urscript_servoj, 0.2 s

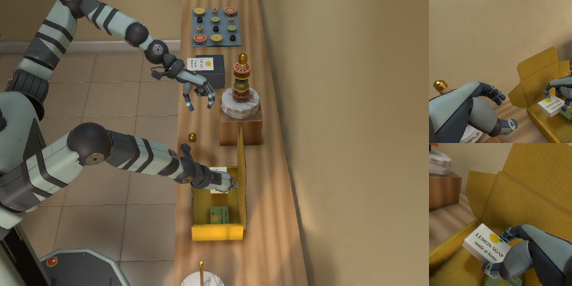R joints 127 -12 17 87 2 2 25, 609 12 100, 1 35 -94, 100 -4 -1, 46, tips 14 11 105, 19 69 105, 5 70 105, -9 36 47. L joints 143 54 39 110 23 -2 -25, 565 192 254, 15 -50 -85, -98 2 -19, 40, tips 13 -13 104, 20 -65 105, 5 -65 105, -8 -34 56. Torso joints 739. Base. Camera 542 -844 1219, 4 68 -74, 100 -6 0
servoj([2.2129, -0.2009, 0.2900, 1.5156, 0.0436, 0.0314, 0.4365]) # right
rq_move(108) # right
set_thumb([0.014, 0.011, 0.105]) # right
set_index([0.019, 0.069, 0.105]) # right
set_middle([0.005, 0.070, 0.105]) # right
set_ring([-0.009, 0.036, 0.047]) # right
servoj([2.4918, 0.9339, 0.6808, 1.9159, 0.4093, -0.0335, -0.4290]) # left
rq_move(129) # left
set_thumb([0.013, -0.013, 0.104]) # left
set_index([0.020, -0.065, 0.105]) # left
set_middle([0.005, -0.065, 0.105]) # left
set_ring([-0.008, -0.034, 0.056]) # left
set_torso([0.739])
set_base([0.000, 0.000, 0.0000])

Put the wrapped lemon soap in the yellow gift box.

servoj([2.1015, -0.2147, 0.3662, 1.4291, 0.1830, 0.0406, 0.3960]) # right
rq_move(155) # right
set_thumb([0.015, 0.038, 0.099]) # right
set_index([0.019, 0.057, 0.104]) # right
set_middle([0.005, 0.057, 0.102]) # right
servoj([2.4938, 0.9340, 0.6812, 1.9163, 0.4109, -0.0345, -0.4282]) # left
set_thumb([0.013, -0.013, 0.105]) # left
set_index([0.020, -0.066, 0.106]) # left
set_middle([0.005, -0.066, 0.105]) # left
set_base([0.000, 0.000, 0.0002])
